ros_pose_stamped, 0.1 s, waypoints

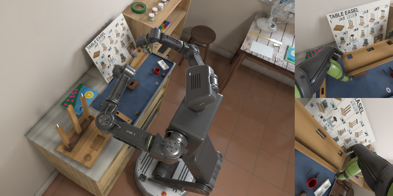R 502 -379 201, -11 -31 -94, 99 -1 -12, 58, tips 16 -2 124, 15 96 126, 7 45 63, -10 43 56, -22 42 51. L 502 -137 199, -11 -45 -89, -99 0 12, 58, tips 15 2 125, 15 -97 126, 6 -45 63, -10 -42 56, -22 -42 51. Base. Camera 53 597 1276, 19 -51 -84, -87 -48 10
right_pose: {position: {x: 0.5016, y: -0.3794, z: 0.2009}, orientation: {x: 0.692, y: 0.702, z: -0.152, w: 0.070}}
right_gripper: {position: 0.0577}
right_thumb: {thumb_x: 0.0159, thumb_y: -0.0021, thumb_z: 0.1245}
right_index: {index_x: 0.0153, index_y: 0.0965, index_z: 0.1258}
right_middle: {middle_x: 0.0066, middle_y: 0.0447, middle_z: 0.0631}
right_ring: {ring_x: -0.0099, ring_y: 0.0430, ring_z: 0.0559}
right_little: {little_x: -0.0217, little_y: 0.0415, little_z: 0.0510}
left_pose: {position: {x: 0.5024, y: -0.1367, z: 0.1987}, orientation: {x: 0.698, y: -0.675, z: 0.121, w: 0.206}}
left_gripper: {position: 0.0579}
left_thumb: {thumb_x: 0.0150, thumb_y: 0.0019, thumb_z: 0.1247}
left_index: {index_x: 0.0155, index_y: -0.0972, index_z: 0.1261}
left_middle: {middle_x: 0.0062, middle_y: -0.0448, middle_z: 0.0632}
left_ring: {ring_x: -0.0099, ring_y: -0.0420, ring_z: 0.0560}
left_little: {little_x: -0.0218, little_y: -0.0417, little_z: 0.0508}
base: {forward: 0.0000, left: 0.0000, turn_left: 0.000}

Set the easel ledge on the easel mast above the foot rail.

right_pose: {position: {x: 0.5036, y: -0.3212, z: 0.2409}, orientation: {x: 0.701, y: 0.693, z: -0.158, w: 0.064}}
right_gripper: {position: 0.0428}
right_thumb: {thumb_x: 0.0153, thumb_y: 0.0121, thumb_z: 0.1254}
right_index: {index_x: 0.0152, index_y: 0.0801, index_z: 0.1275}
right_middle: {middle_x: 0.0066, middle_y: 0.0443, middle_z: 0.0631}
right_ring: {ring_x: -0.0100, ring_y: 0.0433, ring_z: 0.0556}
right_little: {little_x: -0.0211, little_y: 0.0406, little_z: 0.0518}
left_pose: {position: {x: 0.5044, y: -0.0784, z: 0.2387}, orientation: {x: 0.687, y: -0.686, z: 0.118, w: 0.209}}
left_gripper: {position: 0.0436}
left_thumb: {thumb_x: 0.0159, thumb_y: -0.0119, thumb_z: 0.1259}
left_index: {index_x: 0.0159, index_y: -0.0829, index_z: 0.1280}
left_middle: {middle_x: 0.0063, middle_y: -0.0443, middle_z: 0.0632}
left_ring: {ring_x: -0.0095, ring_y: -0.0408, ring_z: 0.0570}
left_little: {little_x: -0.0207, little_y: -0.0399, little_z: 0.0521}
base: {forward: 0.0000, left: -0.0001, turn_left: 0.000}
